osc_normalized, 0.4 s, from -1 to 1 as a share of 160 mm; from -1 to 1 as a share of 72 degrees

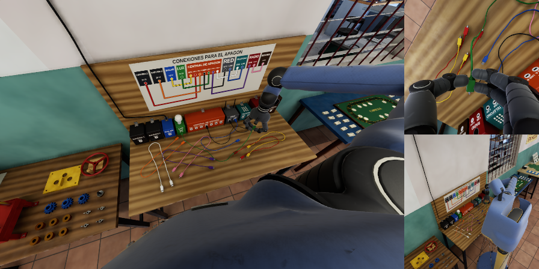R 518 -528 188, 1 0 -100, 83 56 1, 7, tips 0 -17 158, 15 9 160, -15 15 160. Base. Head -20 54. Camera 121 -35 884, 55 -20 -81, -34 -94 -1

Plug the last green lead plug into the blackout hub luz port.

[0.151, 0.643, 0.074, 0.005, -0.001, 0.146, 1.00, 0.000, -0.006, 0.008, 0.000, 0.004, 0.007, 0.000, 0.000, 0.000, 0.000, 0.000, 0.000, 0.000, 0.000]
